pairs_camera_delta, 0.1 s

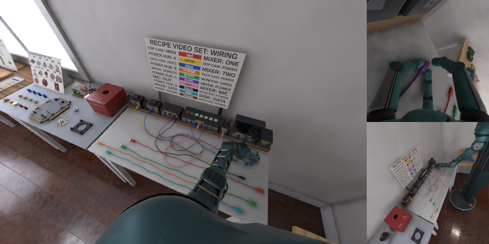R 425 226 824, 82 53 23, -2 41 -91, 20, tips 0 -18 152, 16 9 153, -16 9 152. Base. Head -18 50. Camera 794, 0 -65 -76

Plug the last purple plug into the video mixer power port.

position x=+0 y=+3 z=+2 rotation rx=+0.0 ry=-0.1 rz=+0.5 grip=+1 thumb thumb_x=+0 thumb_y=+0 thumb_z=+1 index index_x=+0 index_y=+0 index_z=+0 middle middle_x=-1 middle_y=+1 middle_z=+0 | base forward=+0 left=+0 turn_left=+0.0
